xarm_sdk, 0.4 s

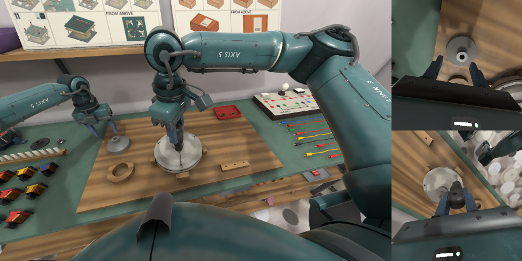R 370 -21 251, -1 0 -100, -84 55 0, 31. L 583 274 120, 1 0 -100, 9 -100 0, 64. Base. Camera 109 -18 517, 70 -16 -70, -22 -98 0
right.set_servo_cartesian([370.2, -21.5, 250.7, 179.8, -0.2, -123.1])
right.set_gripper_position(240)
left.set_servo_cartesian([582.8, 273.7, 120.0, -180.0, -0.5, 5.1])
left.set_gripper_position(492)
base.move(0.0, 0.0, 0.0)

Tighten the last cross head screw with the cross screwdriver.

right.set_servo_cartesian([371.3, -21.6, 250.7, 179.8, -0.1, -69.8])
right.set_gripper_position(167)
